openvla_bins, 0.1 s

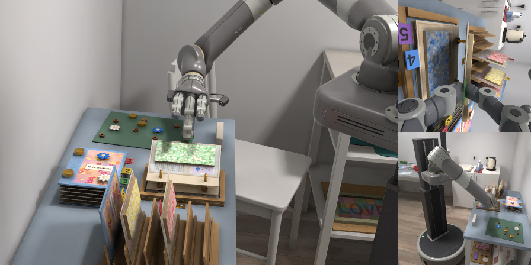R -31 11 1662, -7 78 -62, 5 -62 -79, 0, tips 0 -11 175, 30 94 176, 0 7 177, -30 95 176. Base. Camera 866, 7 -89 -45

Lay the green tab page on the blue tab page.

128 131 129 136 129 128 0 128 124 131 128 128 128 128 135 135 128 128 128 128 128 128
